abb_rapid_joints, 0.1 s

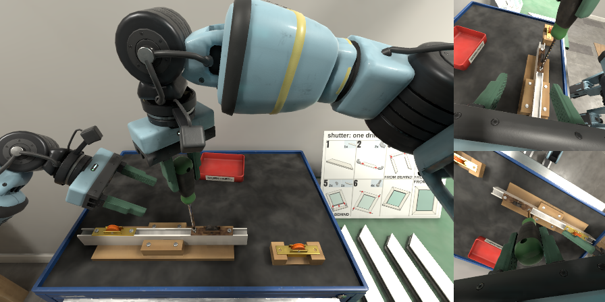R joints 118 1 -83 87 -74 98 -132, 372 75 226, 0 0 -100, -65 76 0, 33. L joints 52 55 -31 114 -69 73 -46, 404 174 141, 1 -83 -56, -100 0 -2, 70. Torso joints 503. Base. Head 0 38. Camera 120 0 481, 79 0 -61, 0 -100 0
T_ROB_R: MoveAbsJ [117.9,0.8,-83.0,87.4,-73.7,97.9,-131.9], vmax, fine, tool0;
T_ROB_R: g_MoveTo 33.0;
T_ROB_L: MoveAbsJ [51.6,54.9,-31.1,114.5,-69.4,73.1,-46.4], vmax, fine, tool0;
T_ROB_L: g_MoveTo 69.8;
Set_torso [502.7];
Set_base [0.0,0.0,0.0];
Set_head [0.0,37.9];

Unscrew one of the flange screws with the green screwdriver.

T_ROB_R: MoveAbsJ [117.9,1.1,-82.5,87.0,-73.1,98.1,-142.7], vmax, fine, tool0;
T_ROB_R: g_MoveTo 1.4;
T_ROB_L: MoveAbsJ [51.5,54.9,-31.1,114.6,-69.4,73.1,-46.4], vmax, fine, tool0;
